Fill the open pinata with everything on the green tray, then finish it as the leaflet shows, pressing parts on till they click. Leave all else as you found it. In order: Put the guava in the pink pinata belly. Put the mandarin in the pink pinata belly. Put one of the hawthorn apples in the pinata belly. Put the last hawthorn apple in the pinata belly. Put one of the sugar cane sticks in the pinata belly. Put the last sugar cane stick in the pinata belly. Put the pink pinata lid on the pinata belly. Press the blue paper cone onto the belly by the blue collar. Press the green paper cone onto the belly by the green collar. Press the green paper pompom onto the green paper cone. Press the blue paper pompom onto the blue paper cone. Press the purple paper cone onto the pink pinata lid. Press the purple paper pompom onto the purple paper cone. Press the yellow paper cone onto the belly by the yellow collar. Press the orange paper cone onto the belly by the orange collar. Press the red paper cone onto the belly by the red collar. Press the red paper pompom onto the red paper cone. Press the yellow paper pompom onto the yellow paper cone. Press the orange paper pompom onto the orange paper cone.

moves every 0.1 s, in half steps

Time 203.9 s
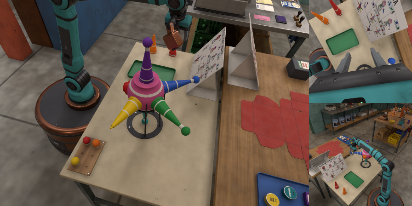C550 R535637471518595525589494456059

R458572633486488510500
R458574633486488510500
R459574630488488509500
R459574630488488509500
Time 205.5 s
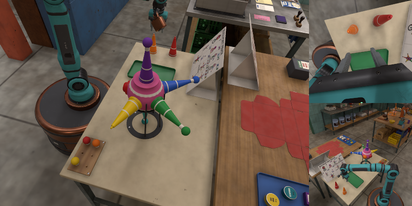C550 R512679554500600502598500479059

R463532607496494501500
R469524580
R480514551498496501500
R488504526500498500500
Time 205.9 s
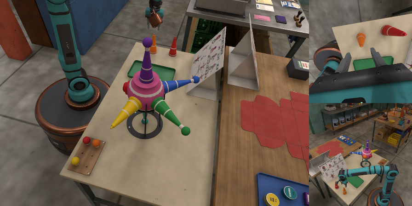C550 R507683569500600500598500482059

hold
hold
hold
R503512497
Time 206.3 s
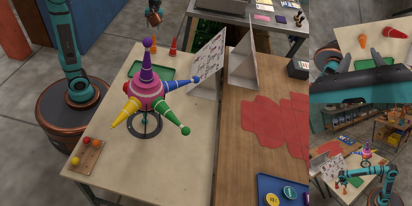C550 R506684570500600500598500482059

R507532494
R510560489
R510586489
R508604492
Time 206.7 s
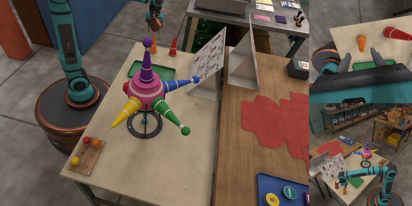C550 R508693569500600500598500482059

R505612495
R501602498
R498586499
R498562499
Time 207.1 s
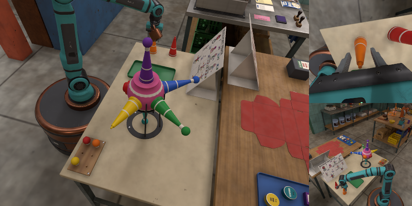C550 R509707569500600500598500482059

R498544499
hold
hold
hold
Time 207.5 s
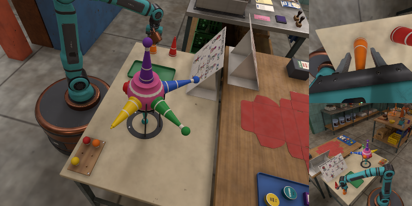C550 R509713569500600500598500482059

R498498499500500500460
R498498499500500500460
R498498499500500500460
R500498500502500499464
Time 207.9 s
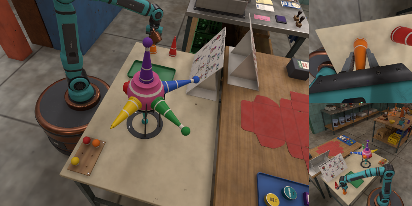C550 R508713568500600500598500482035

R500498500
hold
R498498499500500500500
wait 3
R499480498
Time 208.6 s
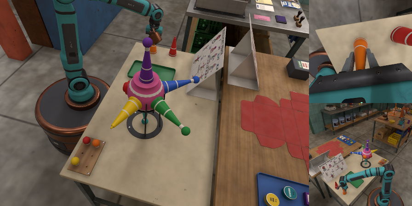C550 R508713568500600501598500482035

R498462492498500501500
R497448464487500499500
R493448432477500500500
R492458420471500499500
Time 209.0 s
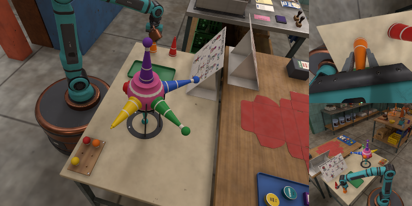C550 R508707565500600496598499482035

R491470426473500501500
R493482450
hold
R497496488496500499500
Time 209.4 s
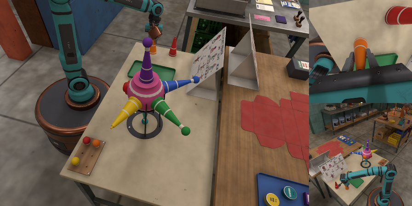C550 R507704555500599485598497482035

hold
R499498498
hold
R499496496498500501500
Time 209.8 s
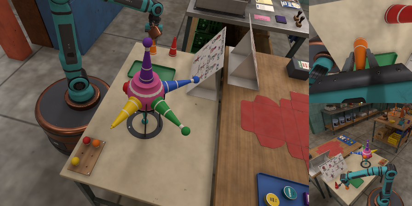C550 R507704555500599484598497483035

R497492480492498500500
R493486458484498500500
R491478426473498499500
R487470400462498497500
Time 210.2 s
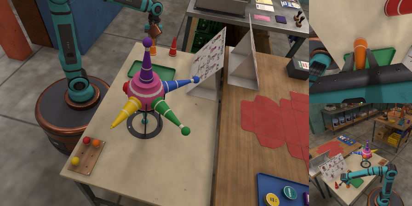C550 R507702548501597475599495484035

R485462378454498497500
R482456366448498497500
R480452360446498498500
R480448359444498498500
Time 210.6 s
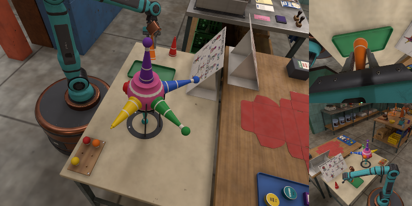C550 R504696528502587452599490487035

R480448359444498498500
R480448360442498499500
R480446360442498499500
R480446360442500499500
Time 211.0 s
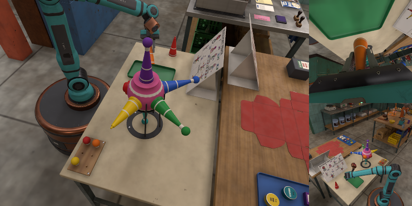C550 R502688507504570428599486491035

R482446360444500498500
R482446360444500498500
R484446359444500498500
R484446359442500499500
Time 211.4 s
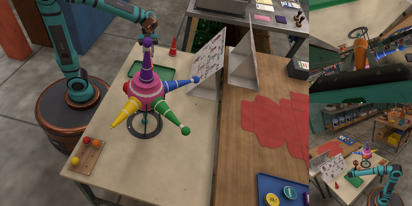C550 R499680485504546411598483496035

R485444361442500499500
R482444366442500499500
R482444373444498500500
R481448385448498499500
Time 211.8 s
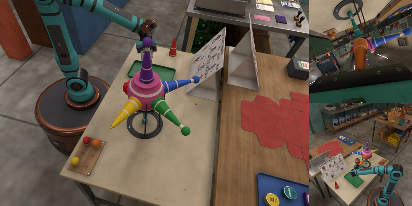C550 R497673467504522402598482500035

R482456407457498501500
R486466431467498500500
R489478459478498502500
R494486479
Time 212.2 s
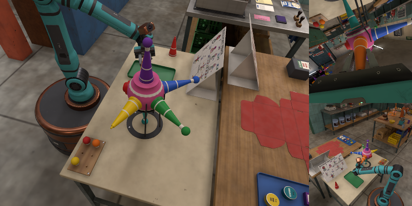C550 R495667454505501400598483505035

hold
hold
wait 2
R498498492
R498496484502502499500
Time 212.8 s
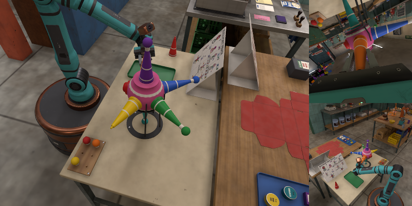C550 R495667453505500400598483505035

R498496478
R498496476
R498496476
R498496478
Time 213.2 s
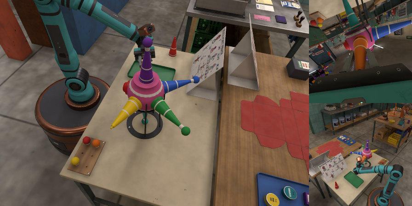C550 R495667450504501400598483504035

R500496477
R500498475
R500498477
R499498480
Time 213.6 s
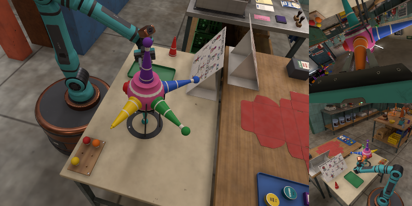C550 R496667446504501400598483504035

R498498486
hold
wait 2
R497498497
R496498501
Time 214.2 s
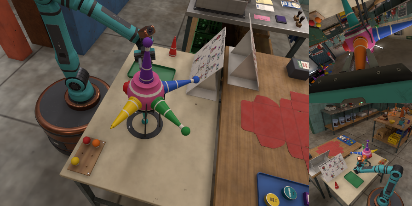C550 R496667446505501400598483505035

R497498503
hold
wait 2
R497498497
R497498495500500500514
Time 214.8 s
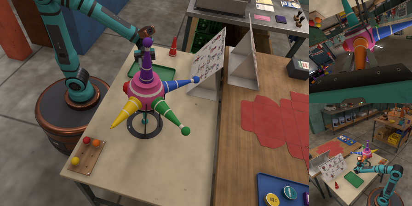C550 R496667446505500400598483505035

hold
hold
hold
R499498502
R497498521
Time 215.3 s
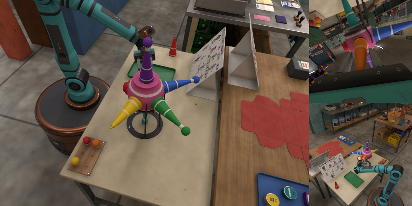C550 R496667445505500400598483505049

R497498544
R495498578
R494498605500500500504
R494498628
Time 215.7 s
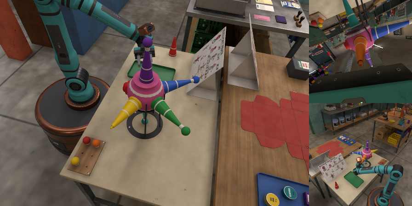C550 R495667454505500400598483505053

R497502641502500499505
R507508647504500501500
R518514648507498504504
R530520649512496505500
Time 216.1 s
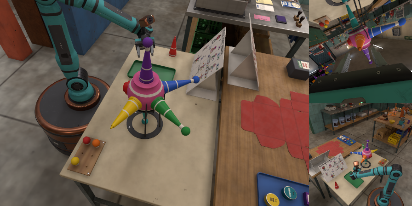C550 R496668476506502400599484505062

R538522647512496507504
R546522645514494507500
R550522644514494507500
R552518646516494504500
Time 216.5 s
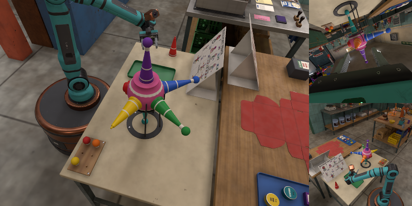C550 R503672499508509401599487507066

R552516646516494504500
R552512646516494504500
R550510646516494504500
R548508647516492504500
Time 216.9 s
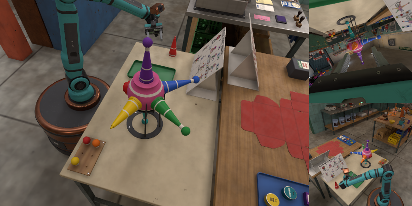C550 R511674521511517402599488509066

R546508647516492504500
R544512648516492506500
R544514648516494506500
R546522647516494506500
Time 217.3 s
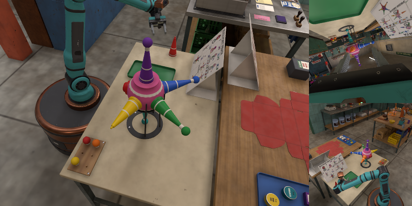C550 R518676544514525404599490512066

R550530644516494506500
R556544636517494508500
R560560627517494510500
R568578611519494510500
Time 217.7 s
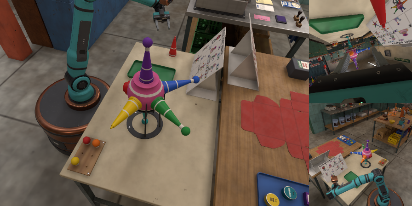C550 R526682565516534407599493514066

R572594593519494510500
R572602572517496510500
R569604552515498511500
R557590535513498509500
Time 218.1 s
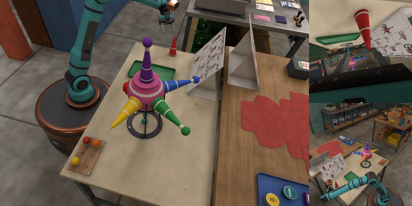C550 R537697579515543411599498516066

R542572520510500506500
R525544510507500502500
hold
hold
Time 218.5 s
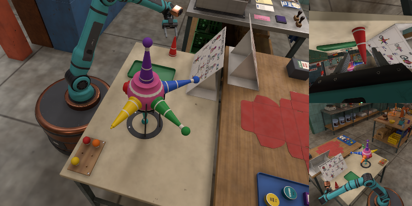C550 R542706581514547413599500516066

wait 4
R499496496
hold
hold
R502502485
R505508470
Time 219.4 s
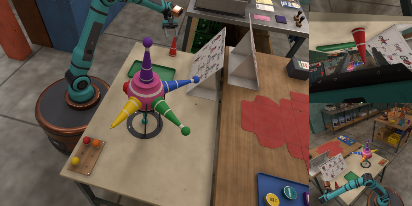C550 R542707581514547413599500516066

R509520448
R513528431501498502500
R513538416
R514540412
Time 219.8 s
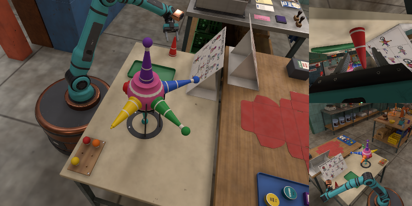C550 R544711572515547413599500517066

R512540420
R510532433
R506524451
R504516466
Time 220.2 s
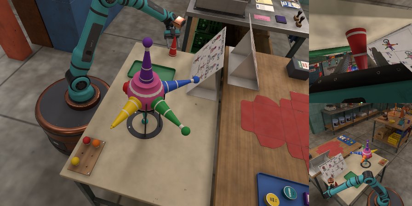C550 R546716561515547413599501517066

R501508479
hold
hold
R499498498502500499460
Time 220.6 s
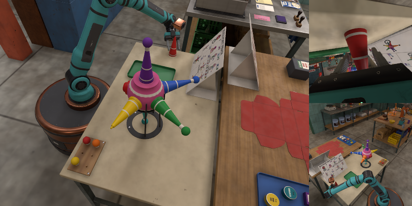C550 R547718559515547413599500517066

R499498498502500499460
R499498498502500499460
R499498498500500500460
R499498498500500500490
R499498498500500500490
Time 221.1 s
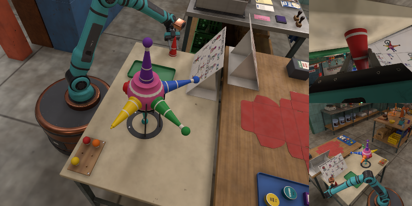C550 R547718559515547413599500517041

R499498498500500500490
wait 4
R498480499
R494464493501502498500
R474450478504506493500
R453448461509510485500
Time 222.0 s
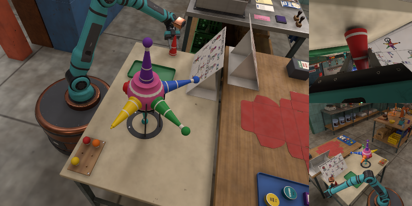C550 R546714558514548413599499516041

R442456453510512483500
R447468454511512485500
R465482468
hold
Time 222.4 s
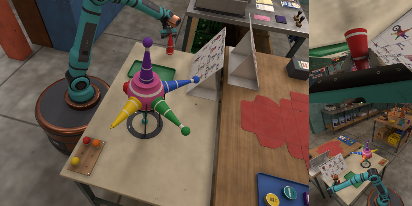C550 R538709551514551415599490510041

hold
hold
hold
R484492486503504495500
R470488471506508490500
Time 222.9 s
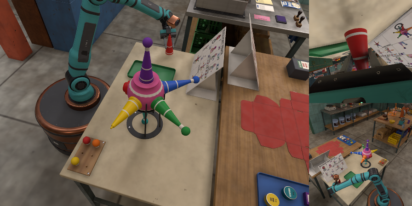C550 R537709551513551415599490509041

R449482445510512483500
R435478424513516478500
R422474405516520475500
R416472392518522473500
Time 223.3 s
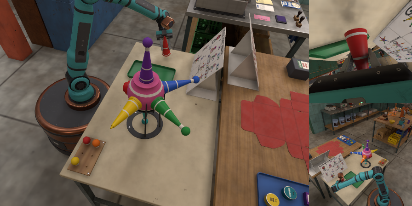C550 R529706541512555418598479501041

R412472384518524473500
R411472378518524473500
R413472378518524473500
R413472378518524473500
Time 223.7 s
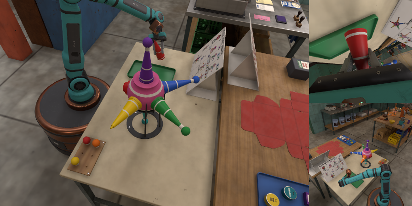C550 R515702523511562422593466486041

R413474378518524473500
R413474378518524473500
R411474378518524473500
R411474380515524471500
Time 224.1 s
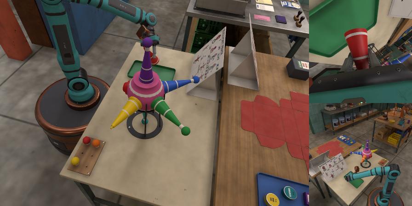C550 R502698504511568427584455471041

R411474380515524471500
R410474383515524471500
R410472383515524471500
R408470383515526469500
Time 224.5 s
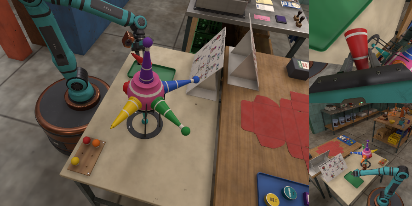C550 R489695485513572432572446456041

R406468384513526470500
R406466384512526468500
R406462386512528468500
R409460387514528465500
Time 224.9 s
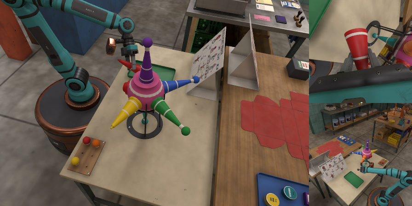C550 R475690467516575436555440443041

R413456388514530465500
R420454391514530465500
R431452392513532464500
R441450393513532464500
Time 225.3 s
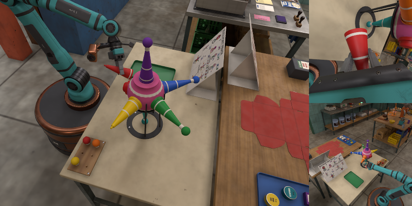C550 R462684450520577440534437430041

R455452396515532463500
R468454399515532463500
R480458400517532463500
R489462400517532463500
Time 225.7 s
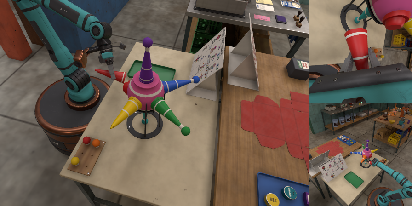C550 R456678435526578443509439421041

R495464400515532463500
R498470403514530465500
R499474418511526470500
R498480435509520477500
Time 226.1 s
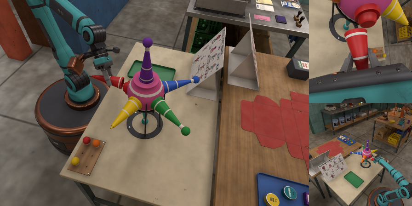C550 R456673421532577445485447417041

R497486457
R498492478502506491500
hold
hold
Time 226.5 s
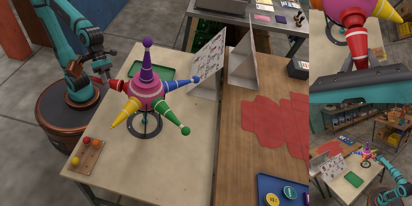C550 R456672415534576445477450416041

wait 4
R498498501
hold
hold
R503498497501500502500
R511496493501498504500
R516496492
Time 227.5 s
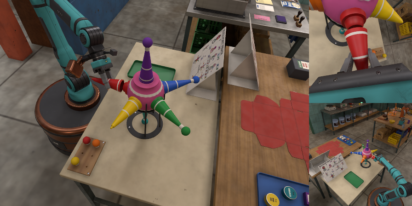C550 R456671415534576445478450416041

R519496493503498503500
R521498493
R521498493
R521500493500500500500
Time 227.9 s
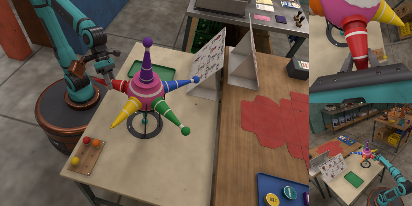C550 R460671414533578446479451416041

R519498495
R519498495
R517498495
R513498495
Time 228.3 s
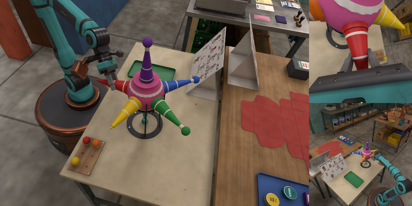C550 R463671413533577446479450416041

hold
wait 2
R502498499
R496500501500500500500
R494500502
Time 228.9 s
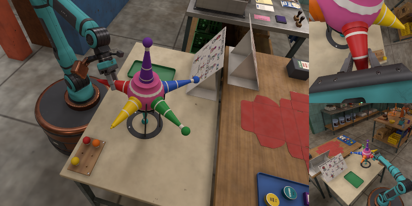C550 R463671413532578446479450416041

hold
hold
R500500500
R502500499500500500515
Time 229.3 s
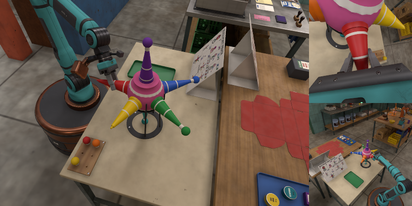C550 R463671413532578446479450416041

hold
hold
R500498500
R496494501
R490484511
